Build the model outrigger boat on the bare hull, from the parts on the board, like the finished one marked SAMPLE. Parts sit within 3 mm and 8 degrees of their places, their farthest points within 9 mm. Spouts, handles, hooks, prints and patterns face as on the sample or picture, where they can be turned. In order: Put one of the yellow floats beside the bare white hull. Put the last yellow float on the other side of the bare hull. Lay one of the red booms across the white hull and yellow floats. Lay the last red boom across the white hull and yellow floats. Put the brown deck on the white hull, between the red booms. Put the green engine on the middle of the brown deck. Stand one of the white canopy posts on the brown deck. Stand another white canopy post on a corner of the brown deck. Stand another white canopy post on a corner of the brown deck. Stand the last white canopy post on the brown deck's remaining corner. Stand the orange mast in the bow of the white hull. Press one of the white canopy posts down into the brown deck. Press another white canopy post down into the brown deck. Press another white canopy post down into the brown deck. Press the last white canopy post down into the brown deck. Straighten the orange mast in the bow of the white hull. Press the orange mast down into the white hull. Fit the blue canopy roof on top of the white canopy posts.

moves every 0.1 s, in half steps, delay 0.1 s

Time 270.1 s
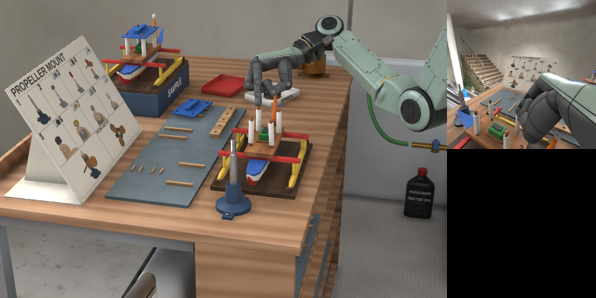C525 R518664670471577443405472511000t527553596i523558649m508552590r486548580e610655635

R500496500
R500492500i498503501
R500490498i499502501
R498484488i500501500
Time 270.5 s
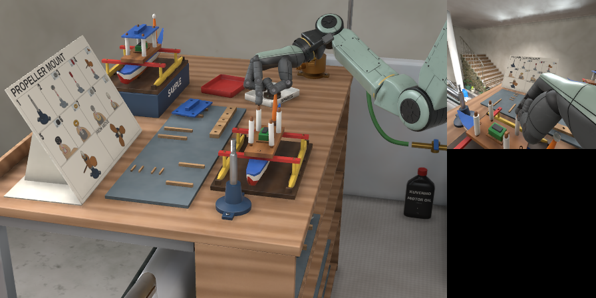C525 R518663670471577444405472511000t527552597i523557649m508552590r486548580e610655635

R493478475i500499500
R489482449
R485490428i500499500
R483494422
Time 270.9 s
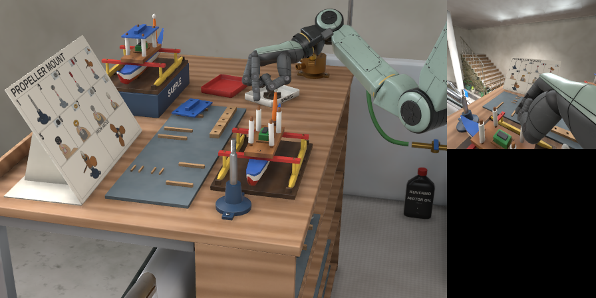C525 R517659664471577444405472511000t527553596i523558649m508552590r486548580e610656632

R485496430
R489500451
R493502471
R497504486
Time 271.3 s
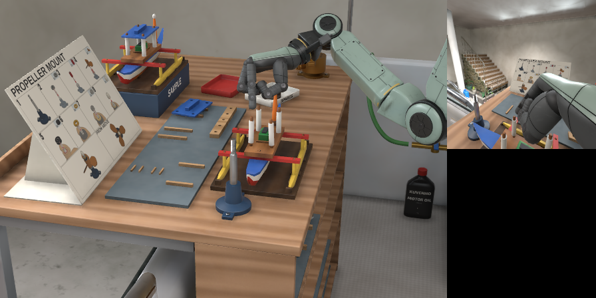C525 R514658649471578444405472511000t527553596i523558649m508552590r486548580e613658624

R499506496
hold
R500502500
hold
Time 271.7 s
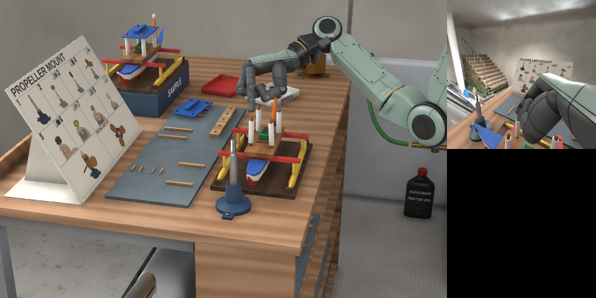C525 R513659648471577444405472511000t527553596i523558649m508552590r486548580e613659623

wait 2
R500506500
R500512500
R500512500
R500510498
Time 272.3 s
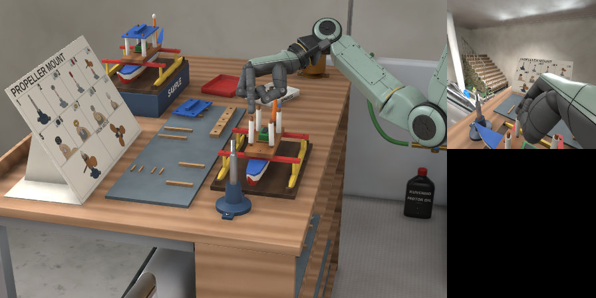C525 R513661648471577443405472511000t527553596i523558649m508552590r486548580e613659623

R502510498
R502512500
R500518500
R500526500
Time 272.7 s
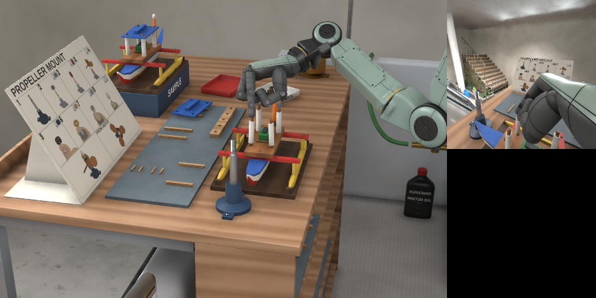C525 R513662648471577444405471511000t527553596i523557649m508552590r486548580e614659622

R498534498i500501500
R498538498
R499538496
R499542496i499503501
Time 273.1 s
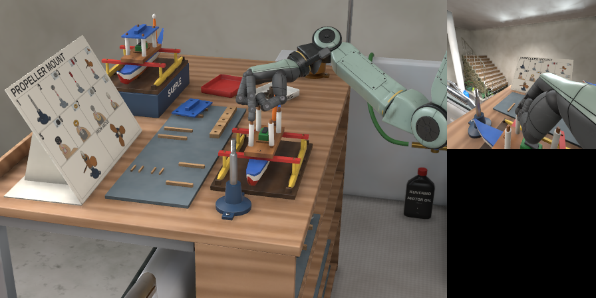C525 R513665648470577443405470511000t527552597i524556649m508552590r486548580e615659622

hold
R497544496
Ri499501500
hold
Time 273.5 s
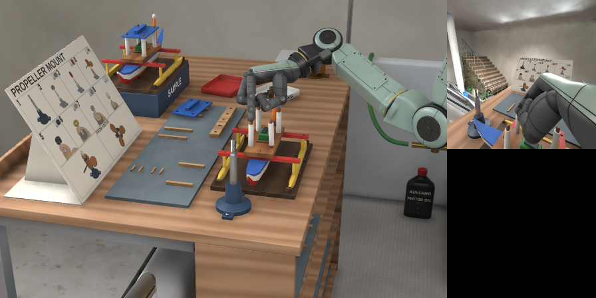C525 R513665648469576443406469511000t527553596i524558649m508552590r486548580e615659622

Ri499500500
Ri498501500
R497542494
R499536494i499501500
R499528496
R498522498
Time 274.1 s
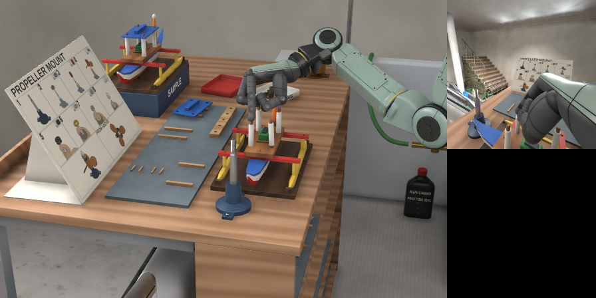C525 R513665648469576443405470511000t527553597i523558649m508552590r486548580e615659621

R498516498i499502501
R500510498
R500506498
R500502498i499501500
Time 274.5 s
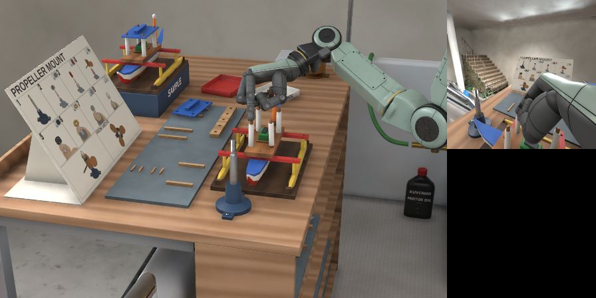C525 R513665648470577443405471511000t527553596i523558649m508552590r486548580e614659622

R500500500i499499500
R500498500
R500496500
R500492500
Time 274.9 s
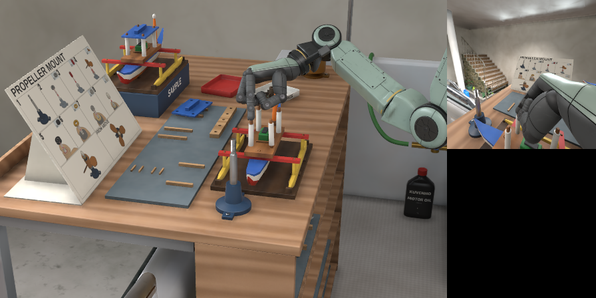C525 R513664648471577443405472511000t527553596i523558649m508552590r486548580e614659622

R500488500i499500500
R508482499i500501500
R519478494
R537482489
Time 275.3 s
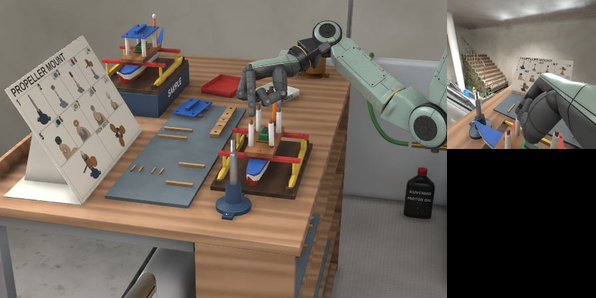C525 R514661648471577444405472511000t527553596i523557649m508552590r486548580e614659622

R548490487
R541496490
R527502493
R512506498
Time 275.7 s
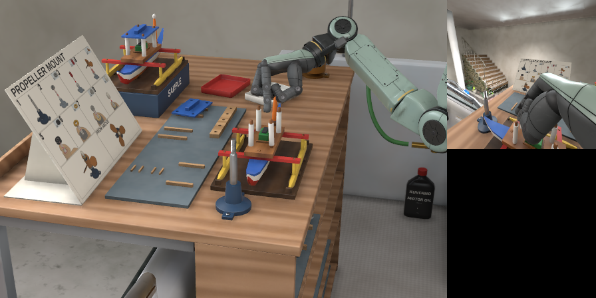C525 R523658645470577444405471511000t527552597i523556649m508552590r486548580e619660618

R502506500
R500504500
R500502500
hold
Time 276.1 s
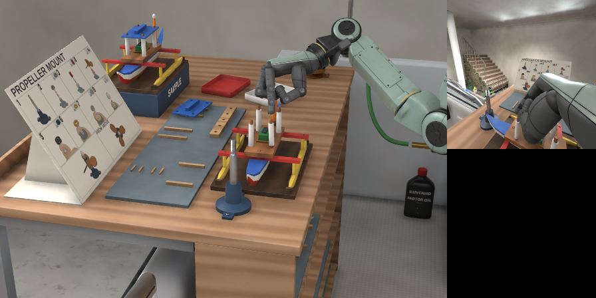C525 R524659645471577444405472511000t527552597i523556649m508552590r486548580e620661617

hold
hold
R500506500
R500512498
R500512498
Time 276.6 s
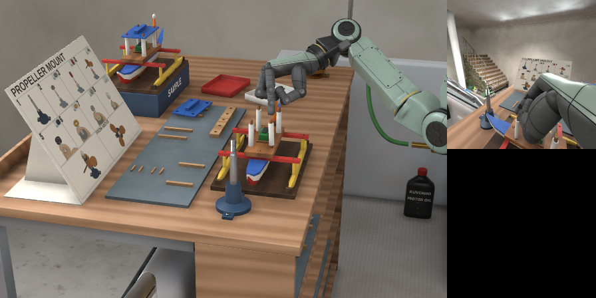C525 R524660645471577444405472511000t527552597i523556649m508552590r486548580e620661617

R500510500
R502510500
R502512500
R504518499
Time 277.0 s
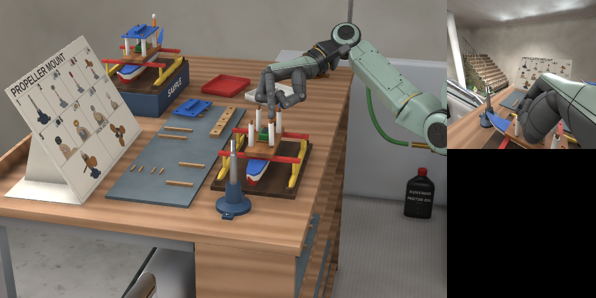C525 R524663645471577443405472511000t527552597i523556649m508552590r486548580e621661616

R504524497
R501532496i499503501
R499536496
R500538498
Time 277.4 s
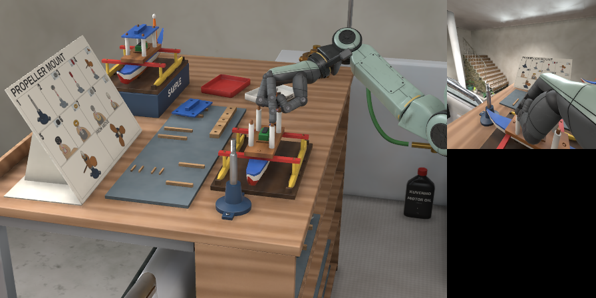C525 R525665645470577443405471511000t527552597i524556648m508552590r486548580e622661615

R499544496
R497544496
Ri499503501
Ri499503501
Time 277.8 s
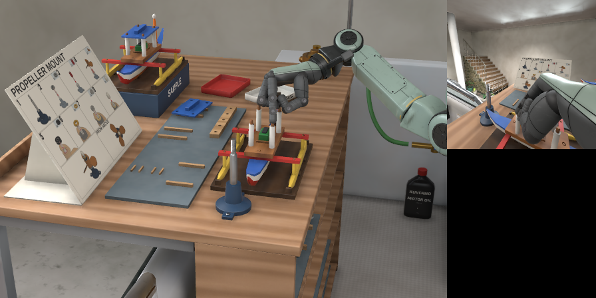C525 R525665645469576443405469511000t527553597i524557649m508552590r486548580e622661615

hold
Ri498504501
hold
Ri498504501
R495536497
R497530496
R498522498
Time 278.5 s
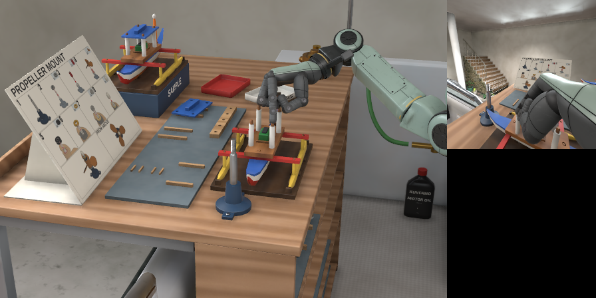C525 R525665645469576443405470511000t527553596i523557649m508552590r486548580e622661615

R498516498
R498510498i498504501
R498506498
R498504500
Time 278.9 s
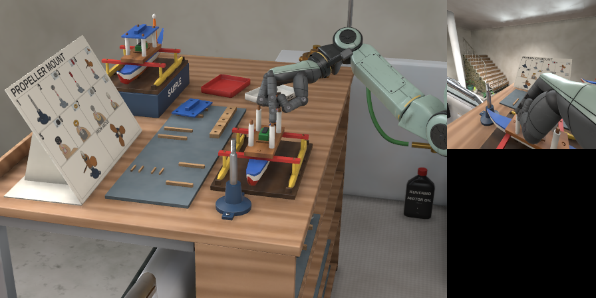C525 R525665645470577443405471511000t527553596i523558649m508552590r486548580e622661615

R500500500
R500498500
R500496500
R500494500
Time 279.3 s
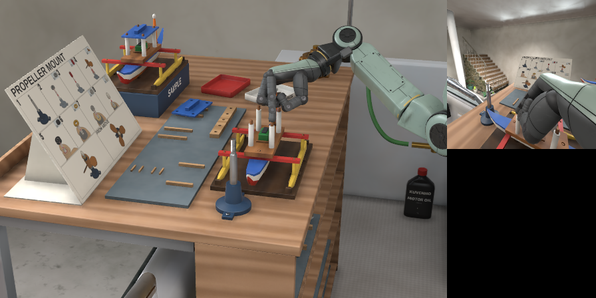C525 R525664645471577443405472511000t527553596i523558649m508552590r486548580e622661616

R500488500i499501500
R500478500i500499500
R500468500
R500470500
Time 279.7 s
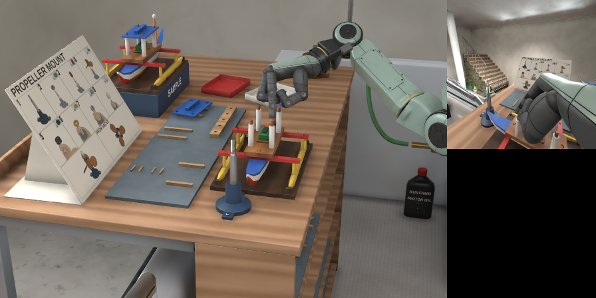C525 R525661645471577444405472511000t527553596i523558649m508552590r486548580e621661616

R500476500
R500484500
R500492500
hold
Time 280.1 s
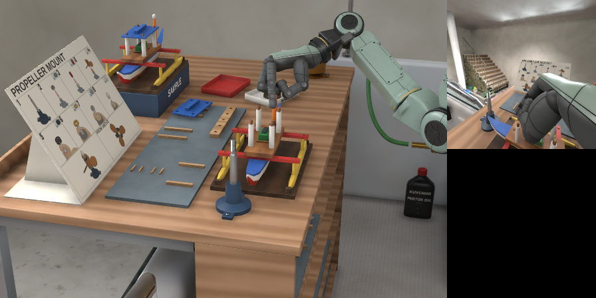C525 R525656645471577444405472511000t527553596i523558649m508552590r486548580e619660618

R500500500
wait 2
Rt500500502i499503501
Rt500499517i498520504
Rt497481544i497538505
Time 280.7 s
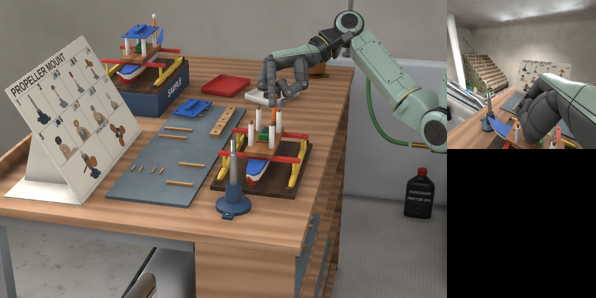C525 R525655645471577444405472511000t527553597i523559649m508552590r486548580e619660618

Rt493448549i497551501
Rt493437530i498547496
Rt497459508i500528495
Rt499482497i500514496
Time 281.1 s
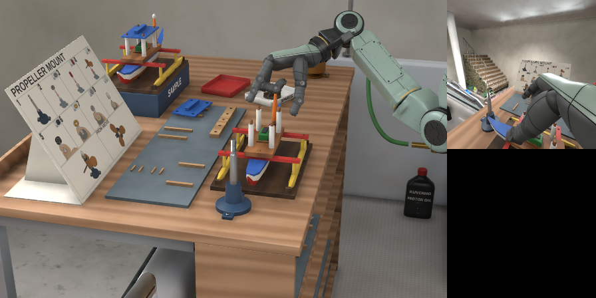C525 R525655645471577444405472511067t520498650i519616651m508552590r486548580e619660618

Rt500493498
hold
hold
hold
hold
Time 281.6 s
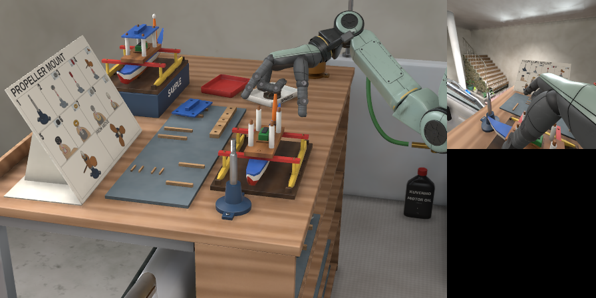C525 R525655645471577444405472511083t520487647i519625648m508552590r486548580e619660618

R500500502500502500500t500503501i500498501
R501498516501504496500t500509501i500490502
R502498530504508491500t500509501
R503498538506510491500
R503498540508510490500t500505500i500496500
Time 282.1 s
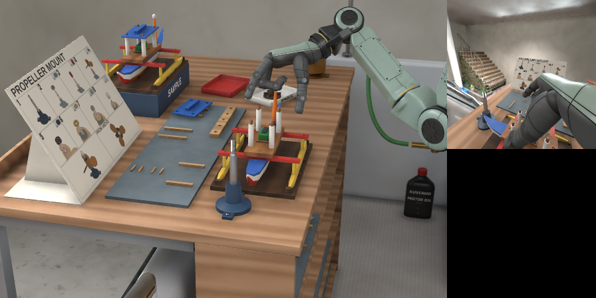C525 R526655649472580446404475514069t520496649i519615650m508552590r486548580e618660620

R503498540508508490500t500505500i500496500
R503498540506508491500t500505500i500496500
R503500540506510491500t500505500i500496500
R503500538508510490500t500505500i500496500
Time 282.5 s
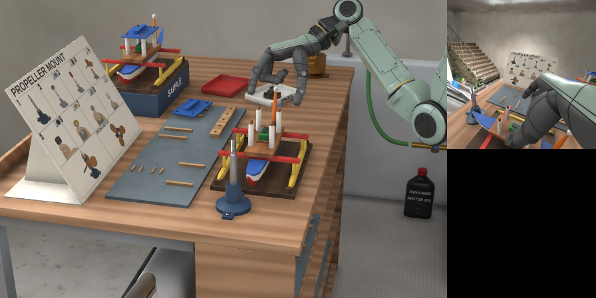C525 R527655659474584452404481520061t520501649i520610650m508552590r486548580e616659625

R503498538508510490500t500505500i500496500
R505498540508510490500t500505500i500496500
R505498540506510491500t500505500i500496500
R503498538506510491500t500505500i500496500
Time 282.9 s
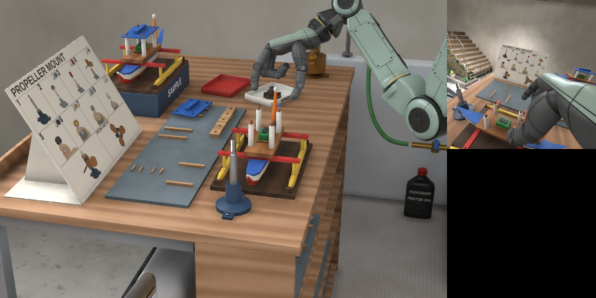C525 R528655668477588459404487527052t520507649i520605650m508552590r486548580e613657629

R503498538508510488500t500505500i500496500
R501498540508510488500t500504500i500496500
R501498540508510490500t500504500i500496500
R503498538508508490500t500504500i500496500
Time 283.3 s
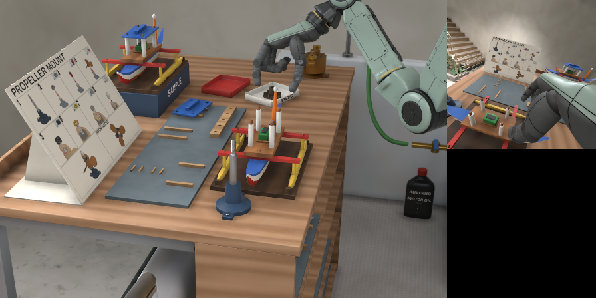C525 R528655677481592465406493533044t520513649i520600650m508552590r486548580e610656633

R503500538506508491500t500504500i500496500
R503500538506510491500t500504500i500495500
R503504536506510491500t500504500i500495500
R503506528507508493500t500504500i500495500
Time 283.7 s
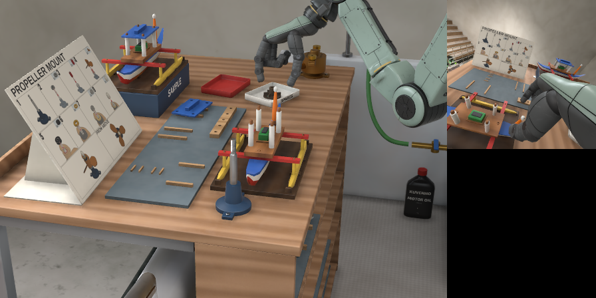C525 R529655686486595471408498540037t520518649i520594650m508552590r486548580e608653638

R501506516t500504500i500494500
R501508506t500504500i500494500
R500506500t500504500i500494500
Rt500504500i500494500
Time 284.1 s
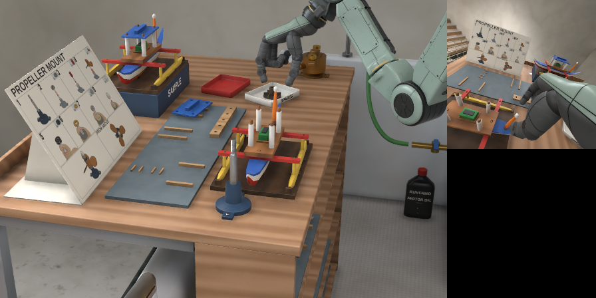C525 R530656689487596473409500542028t520522649i520588650m508552590r486548580e607653639

Rt500504500i500494500
Rt500504500i501494500
Rt500504500i501493500
Rt500504500i501494500
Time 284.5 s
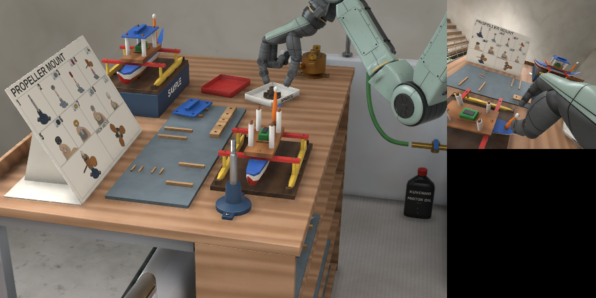C525 R530657689487596474409499542020t520527649i521580650m508552590r486548580e607653638

Rt499504500i500494500
Rt499505500i500494500
Rt500505500i501494500
Rt500505500i501494500
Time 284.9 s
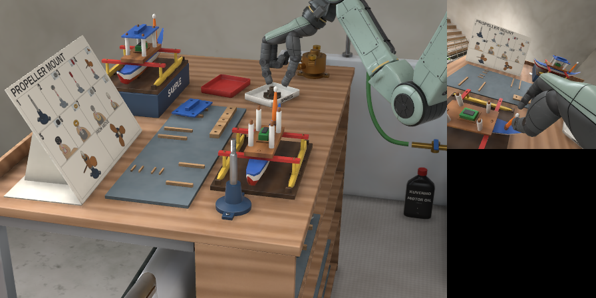C525 R530657689487596474409499542011t519532649i521573651m508552590r486548580e607653638

Rt500505500i501494500
Rt500505500i500494500
Rt500505500i500494500
Rt500505500
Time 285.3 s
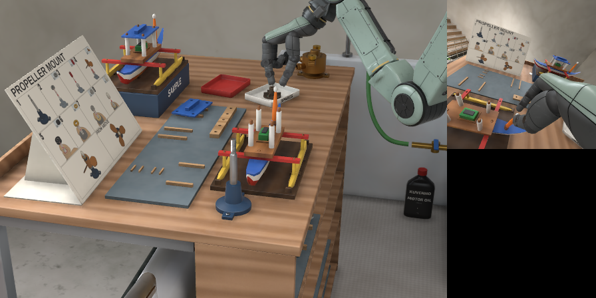C525 R530657689487596474409499542001t520538649i522566651m508552590r486548580e607653638

Rt500505500
Rt500505500
Rt500505500
Rt500506500
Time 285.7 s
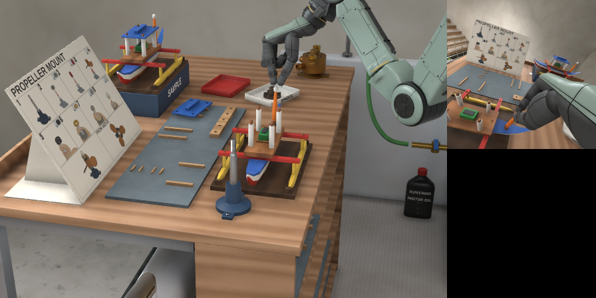C525 R530657689487596474409499542000t520544649i523561650m508552590r486548580e607653638

Rt500506499
Rt500504498i500497499m500500499r500500498
Rt500503499i500498500m500500498
Rt500504499i500497499m500500498r500500498
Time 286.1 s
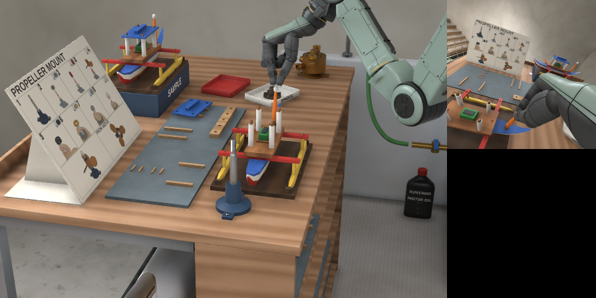C525 R530657689487596474409499542000t519546649i522561650m508552589r486548579e607653638

Rt501505499i501496499m500500497r500501497
Rm500500496r500500497
R498506502500500498500r500500497
R497512505m500500497r500501497
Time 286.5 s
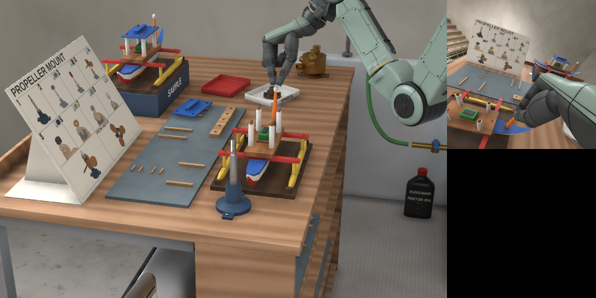C525 R530657689487596474409500542000t519547649i523562650m508552585r486549576e607653638

R496514503t500504499i500497499m500500499r500501498
R498512500t500503499
R500510498t500505498i501493497
R499512496t500506498i501492497
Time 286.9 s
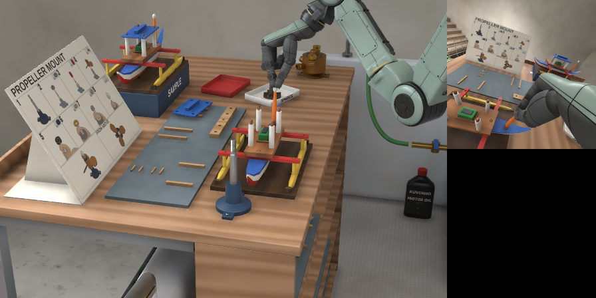C525 R529659690488596474409500542000t520548649i523560650m508552583r486549574e607653638

R499512492m500500499
R496512491
R496506491t502504499i500502501
R498502490m500500502r500500502
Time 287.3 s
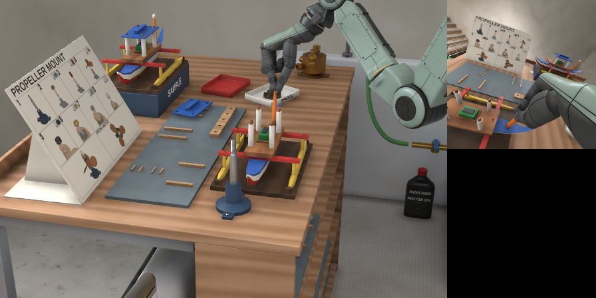C525 R529661688488596473409500542000t518545649i523557649m508552582r486549574e607654637

R501502492t502505499m500500503
R499504492t502508498i500495499
Rt502511497i501492497m500500498r500500498
Rt503513496i502489496m500500496r500500497
